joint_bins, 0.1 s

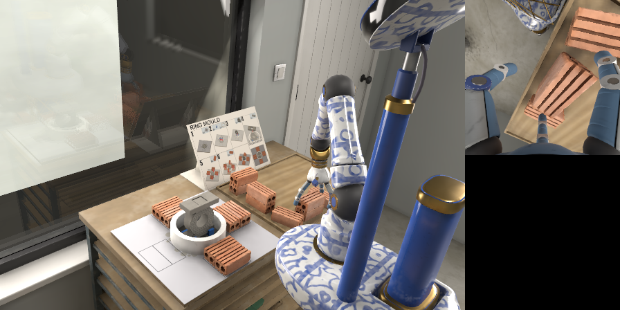R joints 34 36 -11 115 0 38 -39, 323 -280 93, -17 1 -98, 98 -7 -17, 142, tips 0 -54 147, 79 45 142, -79 46 142. Torso joints 588. Base. Camera -384 961 984, 62 -64 -46, -69 -72 7

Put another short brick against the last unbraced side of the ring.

128 128 128 128 128 128 128 210 128 128 128 123 125 130 134 125 130 128 128 128 128
